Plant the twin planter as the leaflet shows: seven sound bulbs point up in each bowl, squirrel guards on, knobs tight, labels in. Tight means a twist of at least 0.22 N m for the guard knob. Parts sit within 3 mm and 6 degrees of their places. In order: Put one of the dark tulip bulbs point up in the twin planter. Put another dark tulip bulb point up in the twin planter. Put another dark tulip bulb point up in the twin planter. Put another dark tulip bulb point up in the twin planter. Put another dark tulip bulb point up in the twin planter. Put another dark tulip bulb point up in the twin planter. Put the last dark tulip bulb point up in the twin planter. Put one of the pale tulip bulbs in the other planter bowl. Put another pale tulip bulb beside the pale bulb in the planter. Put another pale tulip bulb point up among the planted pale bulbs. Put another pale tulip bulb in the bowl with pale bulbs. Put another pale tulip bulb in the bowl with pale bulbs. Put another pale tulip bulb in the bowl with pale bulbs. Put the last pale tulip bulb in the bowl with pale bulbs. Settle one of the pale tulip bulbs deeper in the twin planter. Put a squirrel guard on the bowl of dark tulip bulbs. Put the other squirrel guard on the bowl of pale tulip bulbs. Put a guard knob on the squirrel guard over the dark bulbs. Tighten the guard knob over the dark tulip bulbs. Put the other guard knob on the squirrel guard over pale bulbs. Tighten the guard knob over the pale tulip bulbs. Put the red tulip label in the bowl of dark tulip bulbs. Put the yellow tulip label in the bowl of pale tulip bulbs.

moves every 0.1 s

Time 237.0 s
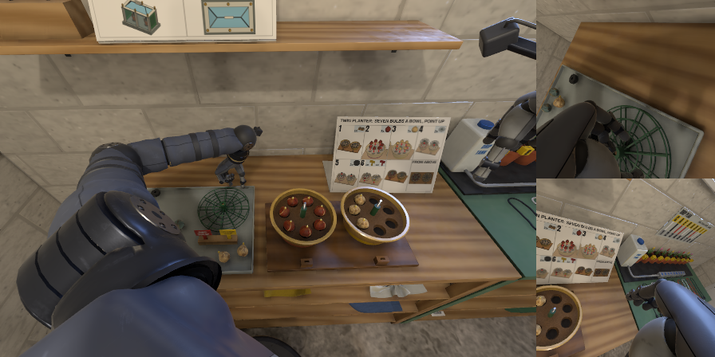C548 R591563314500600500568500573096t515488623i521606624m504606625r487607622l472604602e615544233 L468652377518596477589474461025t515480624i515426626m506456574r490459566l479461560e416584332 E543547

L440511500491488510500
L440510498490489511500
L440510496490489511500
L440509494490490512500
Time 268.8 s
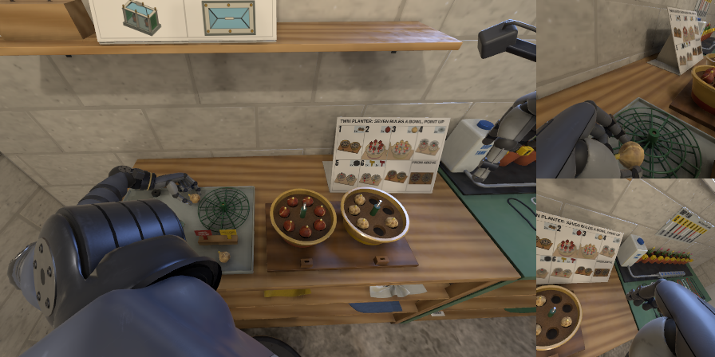C548 R591563315500600500568500573096t515488623i521606624m504606625r487607622l472604602e616544233 L437654366561573468446509416017t515476624i515433625m507456565r490459557l478459552e397605286 E543547

L554469508510510501500
L556472507510510501500
L558474506510510501500e506502515
L559477504510510501500
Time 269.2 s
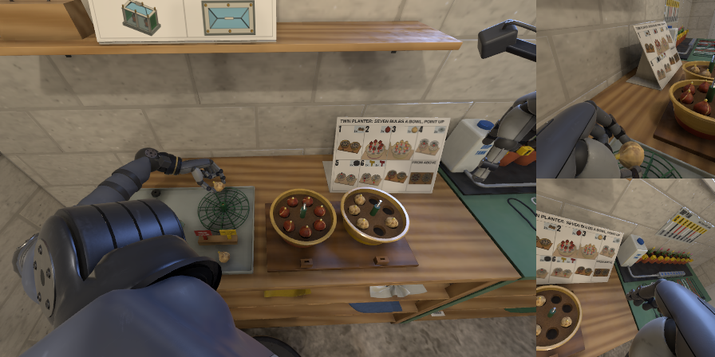C548 R591563315500600500568500573096t515488623i521606624m504606625r487607622l472604602e615544233 L460642368554579471434519427017t515476624i515433625m507455563r490458556l478459551e398604291 E543547

L559479504511510501500
L560481503511510502500
L561482502511510503500
L561484501511511503500
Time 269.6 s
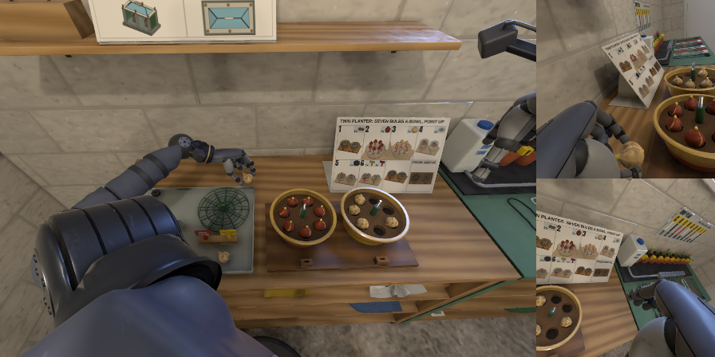C548 R591563315500600500568500573096t515488623i521606624m504606625r487607622l472604602e615544233 L486634370547585476423526442017t515476624i515433625m507455563r490458556l478459551e402602303 E543547

L561487501511511503500e521495538
L561489500512511503500e526497538
L561490499512512504500e531499536
L561492497512512504500e538504533
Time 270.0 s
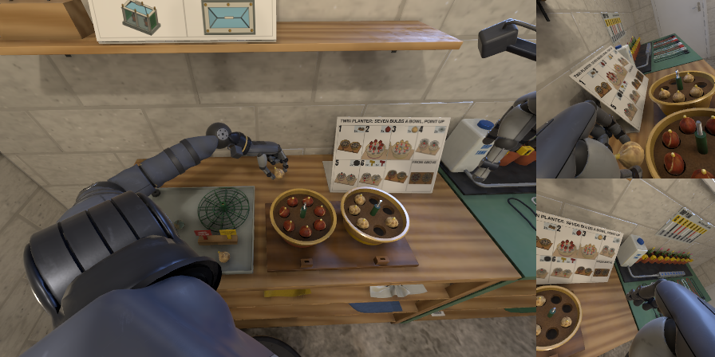C548 R591563314500600500568500573096t515488623i521606624m504606625r487607622l472604602e615544233 L512629370538591483412530462017t515476624i515433625m507455563r490458556l478459551e412600319 E543547

L561495497513512504500e545510529
L562497495514512505500e551514525
L563499495514512505500
L564501494515512505500
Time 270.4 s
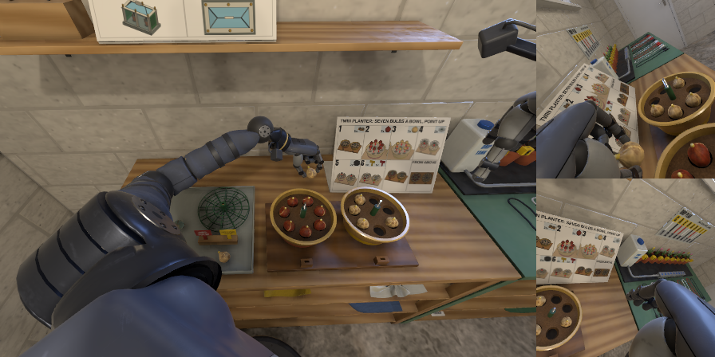C548 R591563315500600500568500573096t515488623i521606624m504606625r487607622l472604602e615544233 L538627369529595495405528484017t515476624i515433625m507455563r490458556l478459551e434604331 E543547

L564504492516513506500
L563507491516514506500
L562510490517514506500
L561515489518514505500
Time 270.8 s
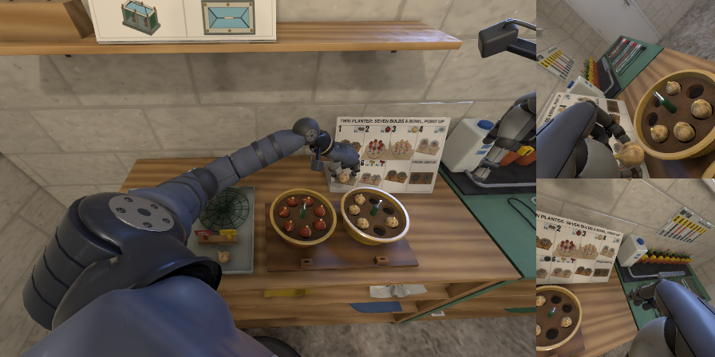C548 R591563315500600500568500573096t515488623i521606624m504606625r487607622l472604602e615544233 L564630366522597512403521510017t515476624i515433625m507455563r490458556l478459551e460606335 E543547

L559520489518514505500
L553524489518514505500
L545527490517513504500
L533529493514511503500
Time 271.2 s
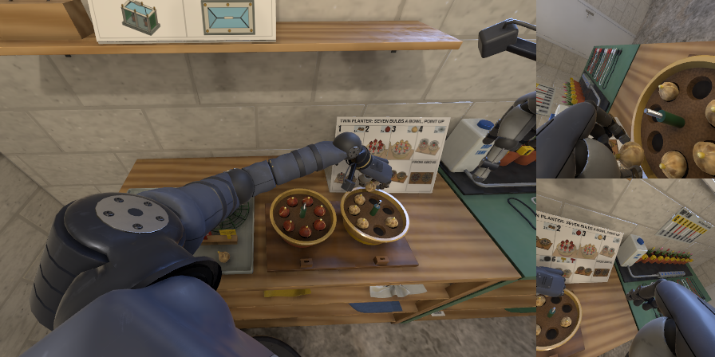C548 R591563315500600500568500573096t515488623i521606624m504606625r487607622l472604602e615544233 L587639362519592533406508533017t515476624i515433625m507455563r490458556l478459551e481606333 E543547

L520529495510508502500
L509523497507505501500
L502512499
hold
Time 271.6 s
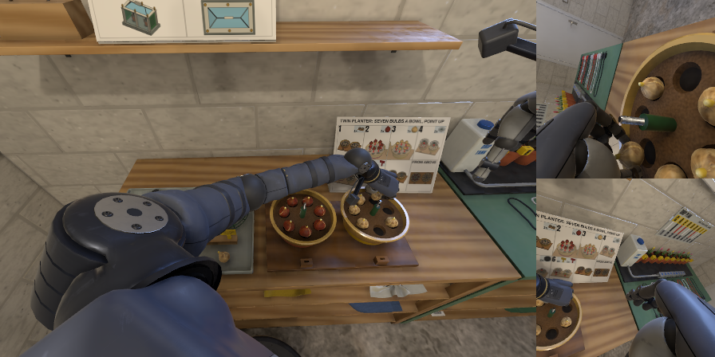C548 R591563315500600500568500573096t515488623i521606624m504606625r487607622l472604602e615544233 L593648361521589541409502541017t515476624i515433625m507455563r490458556l478459551e487607330 E543547

L500500500
hold
L500502499501500501500
L501504499502500504500
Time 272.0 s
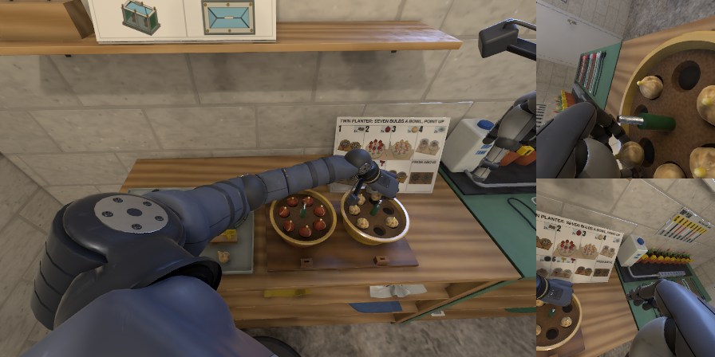C548 R591563315500600500568500573096t515488623i521606624m504606625r487607622l472604602e615544233 L593649361519589542409501541017t515476624i515433625m507455563r490458556l478459551e487607330 E543547

L501505498503500506500
L502504497504500506500
L501506497503500505500
L500507499
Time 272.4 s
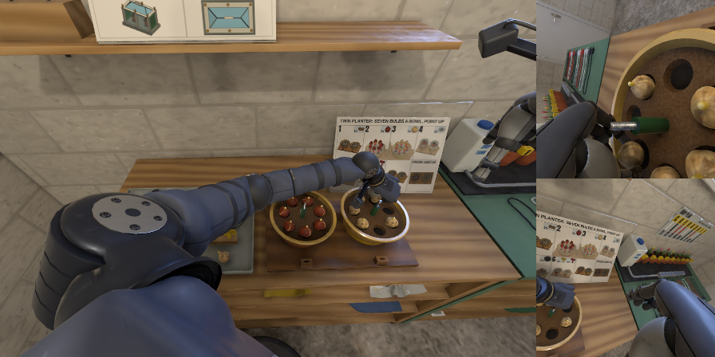C548 R591563315500600500568500573096t515488623i521606624m504606625r487607622l472604602e615544233 L593651361512588545409492541017t515476624i515433625m507455563r490458556l478459551e490606330 E543547

L500506500
hold
hold
hold
Lt501494499i501506499
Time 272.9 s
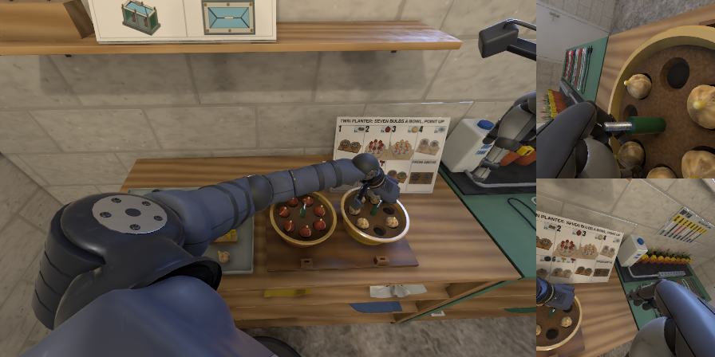C548 R591563315500600500568500573096t515488623i521606624m504606625r487607622l472604602e615544233 L593652360512588546409492541017t515476624i515433625m507455563r490458556l478459551e491606329 E543547

Lt500499500i500501500
Lt500502500i500499500
Lt500503500i500497500
Lt500504500i500496500
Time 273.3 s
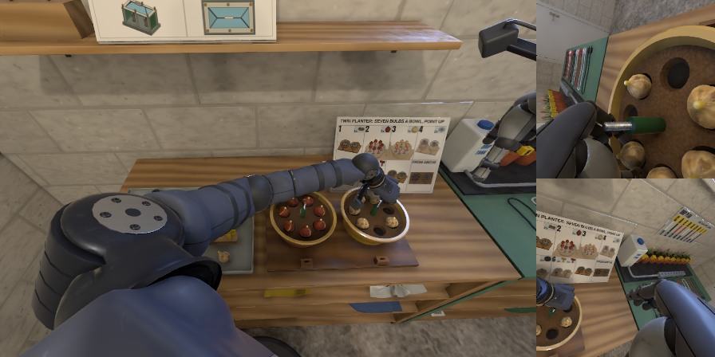C548 R591563315500600500568500573096t515488623i521606624m504606625r487607622l472604602e615544233 L593652361512588546409492541021t515479625i515431625m507455563r490458556l478459551e491606329 E543547

hold
Lt500501500i500497500
hold
Li500498500
hold
L500494500
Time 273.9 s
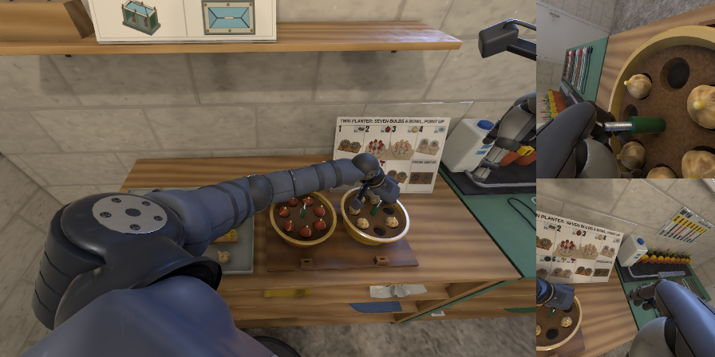C548 R591563315500600500568500573096t515488623i521606624m504606625r487607622l472604602e615544233 L593652360512588545409492541025t515481625i515427625m507455563r490458556l478459551e491606329 E543547

L500482500
L496471499499497498500m500501504r500501502l500501502
L488467497497492496500m500501507r500501506l500501504
L475469494495487494500m500501507l500501503
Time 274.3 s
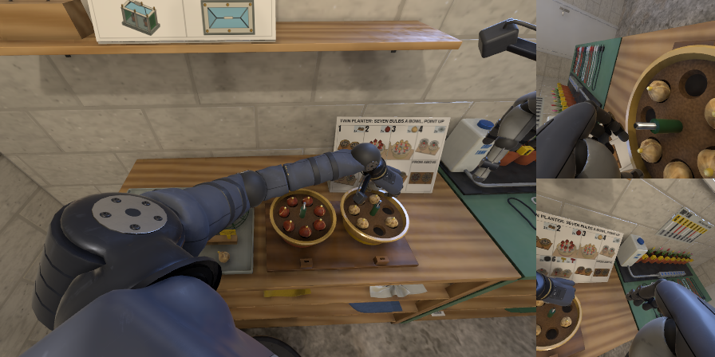C548 R591563315500600500568500573096t515488623i521606624m504606625r487607622l472604602e615544233 L590640360513589544406497534024t515481625i515426625m507457569r490459560l478460554e487605332 E543547

L461471492493482493500m500500506l501501505
L450476490492480492500r500500502l501501504
L444481488491480492500r500500502
L441486487490481492500m500500501r500500502l500500502e451528477
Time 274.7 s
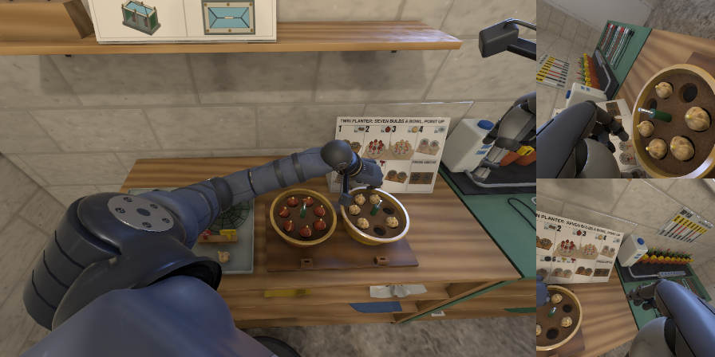C548 R591563314500600500568500573096t515488623i521606624m504606625r487607622l472604602e615544233 L568630355512592537401511506024t515481625i515426625m507457573r490459564l479461559e467611331 E543547

L442490488490482492500m500500501r500500502e461538459
L441494489490482493500r500500502e469541447
L440496489490482493500e476539440
L438499489489483493500e483536432
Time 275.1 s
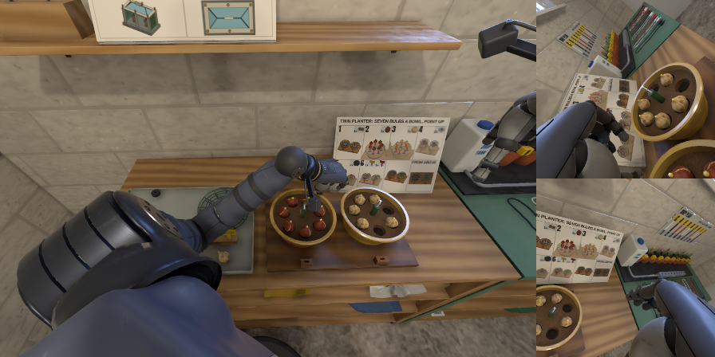C548 R591563315500600500568500573096t515488623i521606624m504606625r487607622l472604602e615544233 L543627349516595526405522478024t515481625i515426625m507457574r490459566l478461560e452627311 E543547

L436501490489484493500e485528431
L434503490489484492500e475516439
L434504489489484492500e464505446
L435505489489485492500e462498448
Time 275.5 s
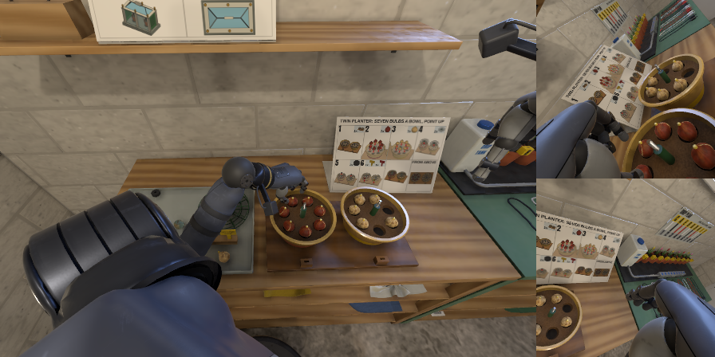C548 R591563315500600500568500573096t515488623i521606624m504606625r487607622l472604602e615544233 L516628345524596515416528453024t515481625i515426625m507457574r490459566l478461560e441635284 E543547

L435506489489485491500e465494445
L435508489489486490500e470491443
L436508489489486490500e476486443
L436509489489486490500e482483445
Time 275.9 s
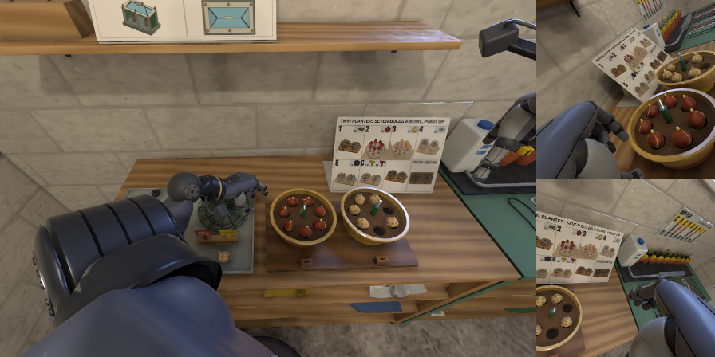C548 R591563315500600500568500573096t515488623i521606624m504606625r487607622l472604602e615544233 L489631340536593506433531432024t515481625i515426625m507457574r490459566l478461560e428631260 E543547

L435511488490486490500e487482448
L435513488490485490500e492482453
L435513489490485490500
L436514488491485490500
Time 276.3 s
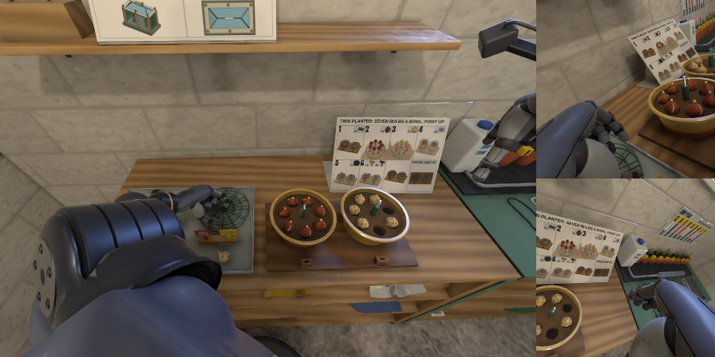C548 R591563315500600500568500573096t515488623i521606624m504606625r487607622l472604602e615544233 L462635335549587503454528416024t515481625i515426625m507457574r490459566l478461560e424624240 E543547

L437515487491485490500
L437516487491485490500
L438517487492485490500e489481481
L439519486492484490500e482475481
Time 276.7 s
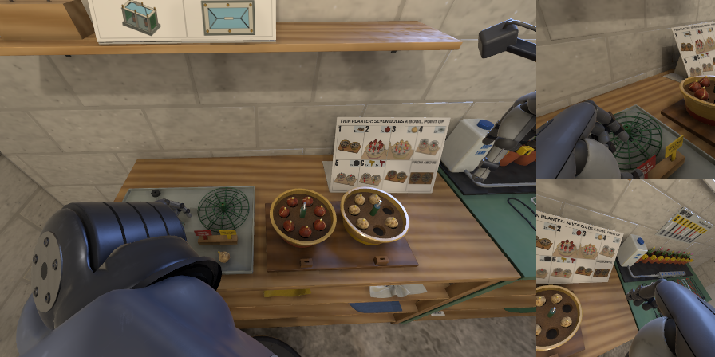C548 R591563315500600500568500573096t515488623i521606624m504606625r487607622l472604602e615544233 L435642329561579505478522405024t515481625i515426625m507457574r490459566l478461560e422617230 E543547

L439520486492483491500e484478486
L439522486492482492500
L441524485492482492500
L447526485493482493500
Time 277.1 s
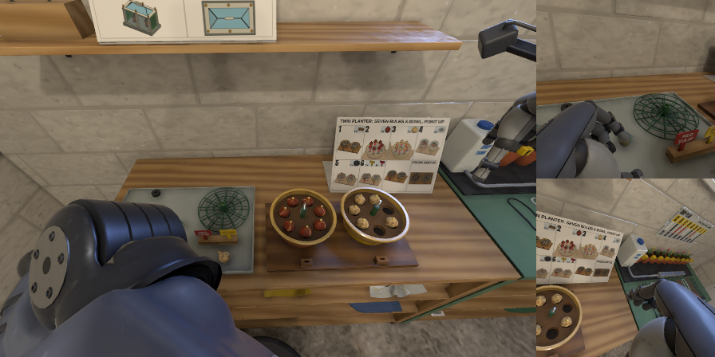C548 R591563315500600500568500573096t515488623i521606624m504606625r487607622l472604602e615544233 L410651323569571513507512401024t515481625i515426625m507457574r490459566l478461560e417611226 E543547

L454527486493482494500
L464527489493484495500
L475526492494487496500e503506504
L487520496495491498500e505506503
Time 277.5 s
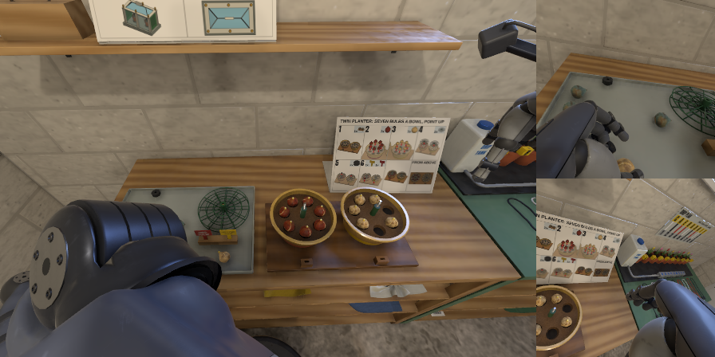C548 R591563315500600500568500573096t515488623i521606624m504606625r487607622l472604602e616544233 L396662319570568522529502404024t515481625i515426625m507457574r490459566l478461560e418612227 E543547

L496510498
hold
hold
L500499500500500500500
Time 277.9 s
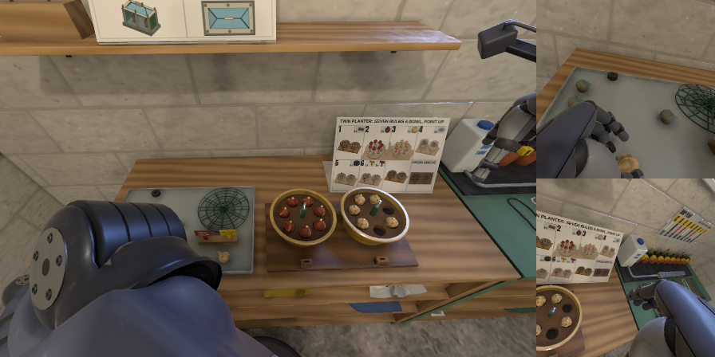C548 R591563315500600500568500573096t515488623i521606624m504606625r487607622l472604602e615544233 L395664319570568523531500405024t515481625i515426625m507457574r490459566l478461560e418613228 E543547

L500504500
L500513500
L501518500
L501518501
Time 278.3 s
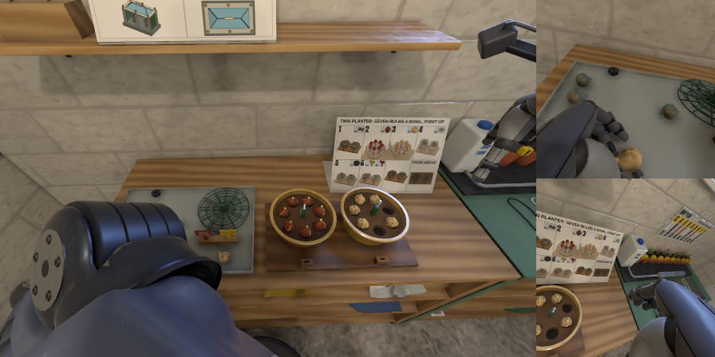C548 R591563315500600500568500573096t515488623i521606624m504606625r487607622l472604602e615544233 L396669319570568523531500405024t515481625i515426625m507457574r490459566l478461560e419614229 E543547

L500513500
L500506500
hold
L500500500
hold
Lt500494500i500505500
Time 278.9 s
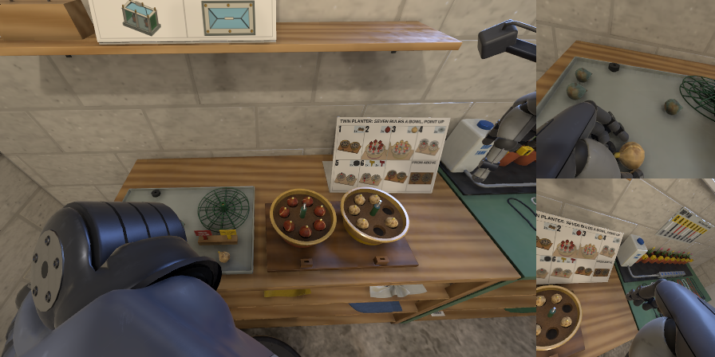C548 R591563315500600500568500573096t515488623i521606624m504606625r487607622l472604602e615544233 L396672319570568523531500405024t515481625i515426625m507457574r490459566l478461560e419615231 E543547

hold
Lt500495500i500505500
Lt500495500i500506500
Lt500497499i500504499
Lt500493498i501507498m500500498r500500499l501500498
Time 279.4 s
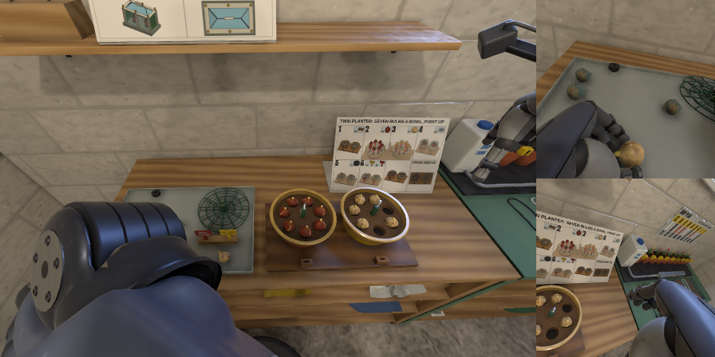C548 R591563315500600500568500573096t515488623i521606624m504606625r487607622l472604602e615544233 L396672319570568523531500405017t515475625i514431626m507457574r490459566l478461560e419615231 E543547

Lt501489497i502511497m500500497r500500497
Lt501488497m500500497l501499497
Li501511497m500500497r500500497
Lm500500497r500500497l501500498
